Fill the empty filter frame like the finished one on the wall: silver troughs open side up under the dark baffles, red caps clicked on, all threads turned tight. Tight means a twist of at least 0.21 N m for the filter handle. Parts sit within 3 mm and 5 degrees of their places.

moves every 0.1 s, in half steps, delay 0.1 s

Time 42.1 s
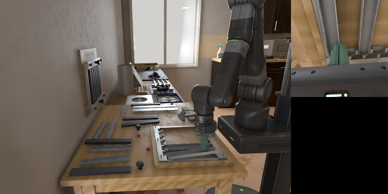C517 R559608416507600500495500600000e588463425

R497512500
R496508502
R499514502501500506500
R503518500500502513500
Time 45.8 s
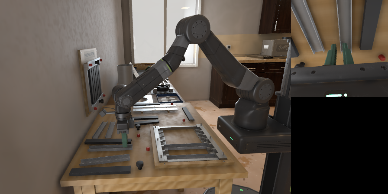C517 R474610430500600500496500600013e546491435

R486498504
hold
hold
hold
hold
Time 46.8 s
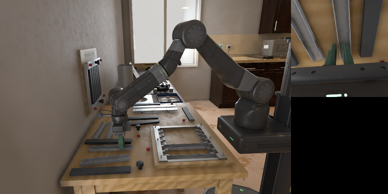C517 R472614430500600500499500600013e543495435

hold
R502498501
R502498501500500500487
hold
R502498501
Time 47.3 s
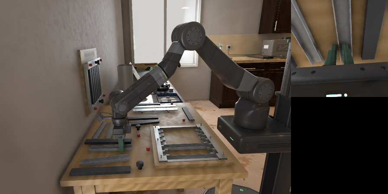C517 R472616430500600500499500600013e542496435

hold
hold
hold
hold
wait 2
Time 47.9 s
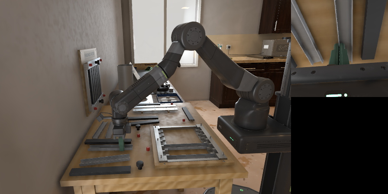C517 R472616430500600500499500600000e542496435

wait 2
R503496503
hold
R502498501
hold
R503496500
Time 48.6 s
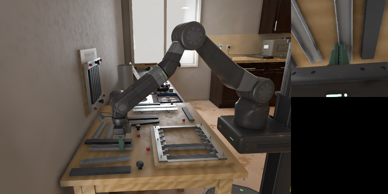C517 R472616431500600500499500600000e542496435

R503486500
R502474501
R506458505
R515444507
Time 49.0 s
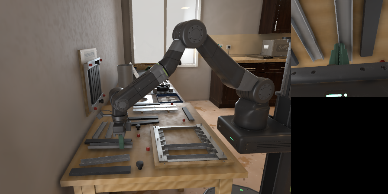C517 R472612430500600500499500600000e543495435

R536450517
R558468527
R580482538500498497500
R598490548
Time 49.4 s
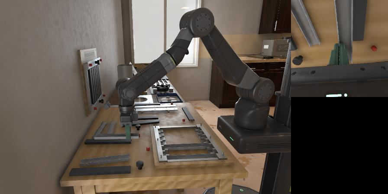C517 R482603435500600500499500600000e550485438

R607494553500498497500
R610494552500498497500
R611496554501500496500
R611496554501498496500
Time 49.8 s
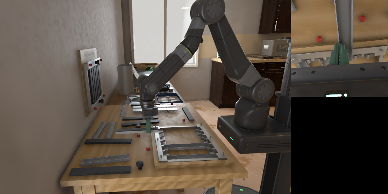C517 R505602446502600500498500600000e561473444

R610494552
R611494554500498497500
R611496554501498496500
R610496552
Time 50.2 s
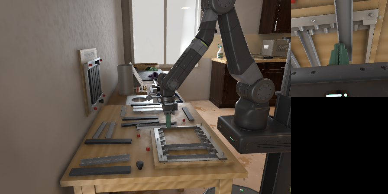C517 R530601458504600500496500600000e573464450

R605496548501500496500
R595496545
R573506534500498497500
R553516523
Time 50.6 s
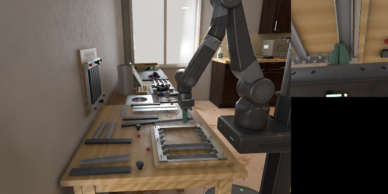C517 R551601469506600500496500600000e583458456

R530524514501500498500
R512522505
R503512500
hold
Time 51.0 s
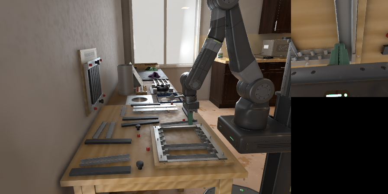C517 R556606471507600500495500600000e580460457

hold
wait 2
R500500500
R500502500
hold
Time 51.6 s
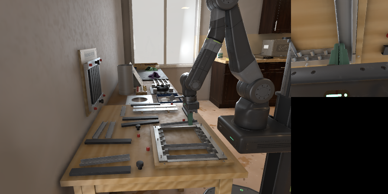C517 R556606471507600500495500600000e580460457

hold
R501498498
hold
R500504500
R499510502
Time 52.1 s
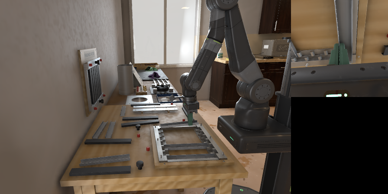C517 R556606471507600500495500600000e579460457

R499516502
R499520502501502496500
R499516502
R497508500500500497500
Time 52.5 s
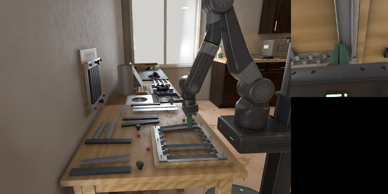C517 R556610471509600501496500600000e574463457

R500508500500500503500
R502516501500500510500
R502518501498498514500
R503512503500498513500
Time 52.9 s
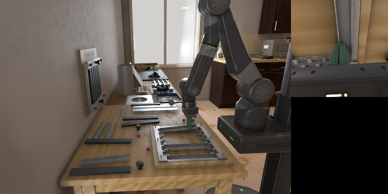C517 R555613471505600500496500600000e571465457

R503506503501500508500
hold
hold
hold
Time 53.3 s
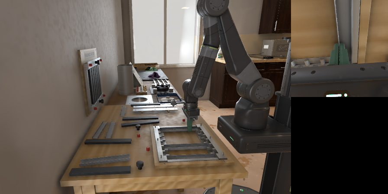C517 R556615472500600500495500600000e570466456

R500500500500500500513
hold
hold
R503498500
hold
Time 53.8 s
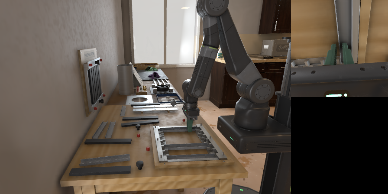C517 R556615472500600500495500600014e569466456

hold
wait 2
R500488500
R500476500
R497460495
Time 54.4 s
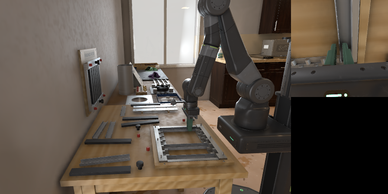C517 R556613472500600500495500600014e571465457

R489452488
R468464476500498500500
R445484462500496500527
R424500447
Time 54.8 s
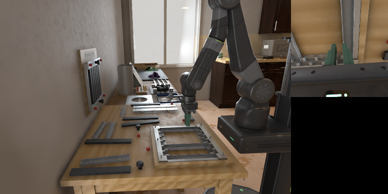C517 R550605468500600500494500600014e581460456

R409506437500496500500
R400506433
R398506431499496502500
R400506430499494502500
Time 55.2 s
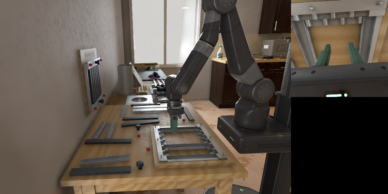C517 R530606454500600501492499600040e573464448

R401506431
R400506433500496500500
R398506431499494502500
R400506430
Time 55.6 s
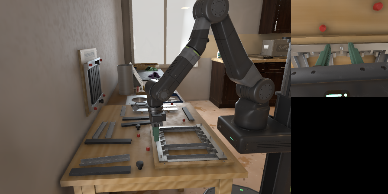C517 R507608438500600501488499599041e563473440

R401506431499496502500
R402506434
R405504436499496502500
R418504445499496502500
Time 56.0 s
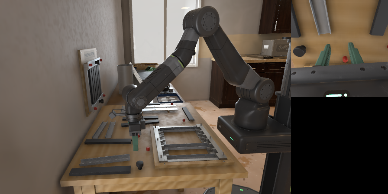C517 R485609423500600501485499599041e553485432

R435504454499496502500
R456502469
R474500484
R489498494
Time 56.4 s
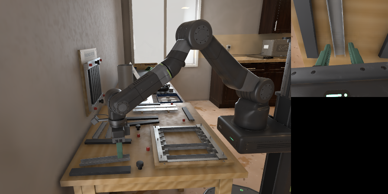C517 R472610414500600500483500599041e546496427

hold
R502498501
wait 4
R502496504
hold
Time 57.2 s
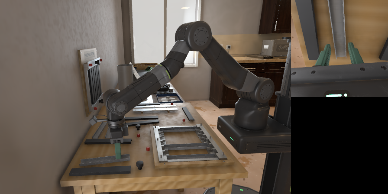C517 R471610413500600500483500599041e545497427

hold
hold
R502510501
R504522501
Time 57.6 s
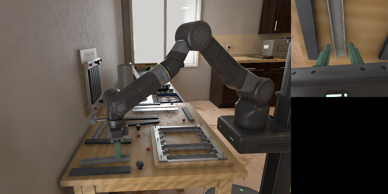C517 R471610413500600500483500599041e545497427

R504526501
R502522501
R502514501
hold
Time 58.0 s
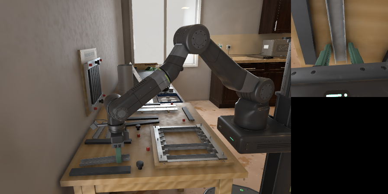C517 R471616413500600500483500599041e543499426

hold
R502496501500500500460
hold
hold
hold
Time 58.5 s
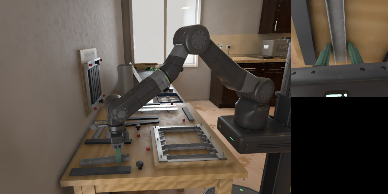C517 R471616413500600500483500599039e543500426

hold
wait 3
R502488501
R503474503
R509454502
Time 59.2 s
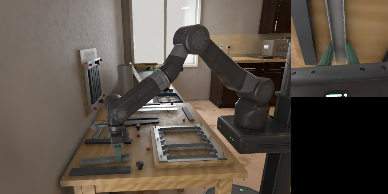C517 R471615413500600500483500599029e543499426

R517444501
R539454504500502500500
R563472508
R590488510500504497500
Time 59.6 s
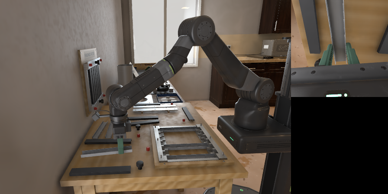C517 R475605414500600500484500599029e549491428

R612498512501504496500
R621502514501504496500
R623500514500506497500
R623500514500506497500
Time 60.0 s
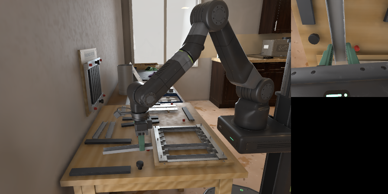C517 R498604416502600500486500599029e560479429

R623502514501504496500
R623502514501504496500
R623502514500506497500
R623502514500506497500
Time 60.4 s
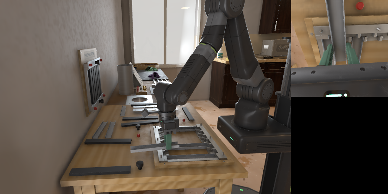C517 R525605419504600501490500600029e573469429

R618502515501504496500
R602500512499504494500
R583500509
R556500508
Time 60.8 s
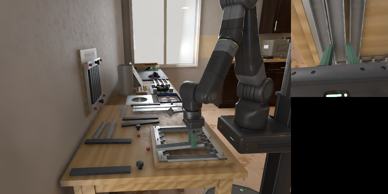C517 R550606422506600501494500600029e585463430

R533500504500502500500
R516500503
hold
hold
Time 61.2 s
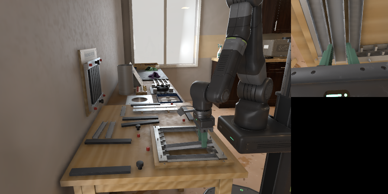C517 R559606423507600500495500600029e589461429

hold
hold
hold
R500500500
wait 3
R500508500
R499518502
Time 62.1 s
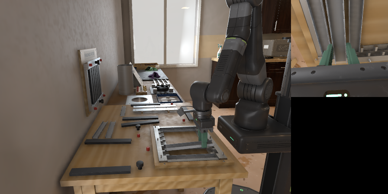C517 R559606423507600500495500600029e588461429

R499520502500500497500
R497518500499500494500
R497512500
R497506500
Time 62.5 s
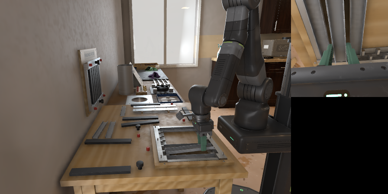C517 R559610422509600500495500600029e584464426

R499512502501500506500
R502518501500500513500
R502516501500500513500
R502510501498498509500
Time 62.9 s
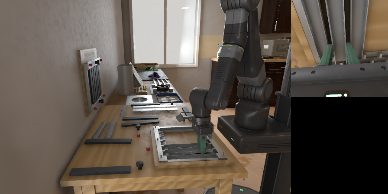C517 R558613422504600500495500600029e583466424

R503506500499500504500
hold
hold
hold
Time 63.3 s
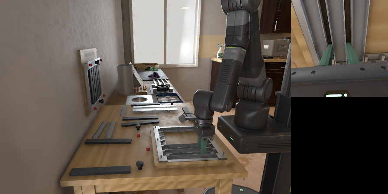C517 R558615422500600500495500600029e582467422

R502500501500500500510
R502500501500500500503
hold
hold
hold
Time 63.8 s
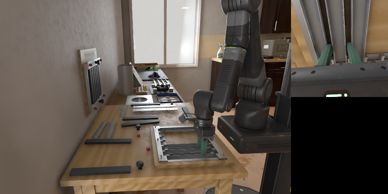C517 R558615422500600500495500600036e582467422

hold
hold
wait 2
R502486501
R499474502
